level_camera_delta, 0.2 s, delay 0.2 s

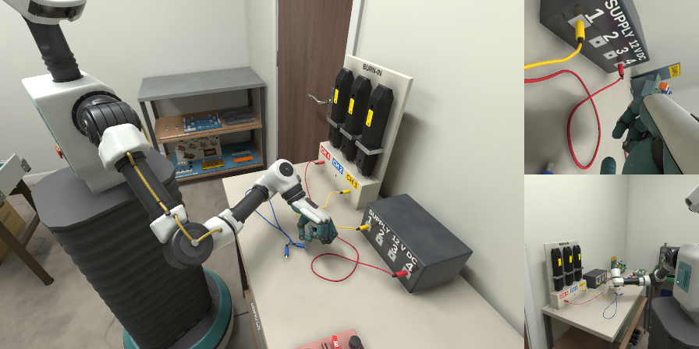R 133 596 471, -4 87 -50, 92 -17 -35, 13, tips 17 28 106, 17 67 108, 6 44 74, -10 40 66, -21 39 60. Base. Camera 660, -2 59 81, 100 3 0

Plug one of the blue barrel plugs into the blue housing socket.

R446520532479484519501t500499500i500500500m500500500r500500500l500500500 B500500500
